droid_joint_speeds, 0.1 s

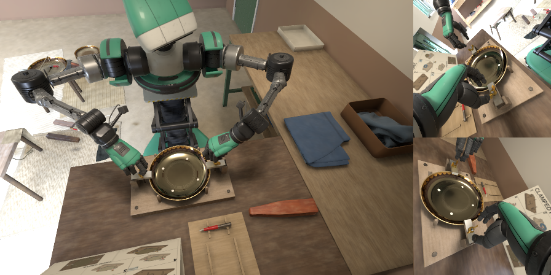R joints 119 63 -95 114 96 -57 3, 529 -147 127, 0 0 -100, 67 74 0, 37, tips 18 17 125, 24 69 126, 5 71 125, -10 41 64, -21 39 59. L joints 119 54 -98 95 128 -70 -57, 527 143 126, 1 0 -100, 4 100 0, 29, tips 15 -25 125, 24 -69 125, 6 -69 125, -10 -41 66, -22 -39 59. Torso joints 141. Base. Camera 934 13 796, -59 13 -80, 18 98 2

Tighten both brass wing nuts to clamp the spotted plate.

[-0.02, 0.02, 0.02, -0.01, 0.04, 0.01, -0.05, 0.68, -0.011, 0.020, 0.000, 0.000, 0.000, 0.000, 0.007, -0.010, 0.005, 0.001, -0.002, 0.017, 0.000, 0.000, 0.000, 0.00, 0.00, 0.02, 0.01, 0.00, -0.02, 0.02, 0.70, 0.000, 0.000, 0.000, 0.000, 0.000, 0.000, 0.000, 0.000, 0.000, 0.000, 0.000, 0.000, 0.000, 0.000, 0.000, -0.001, -0.003, 0.002, 0.01]
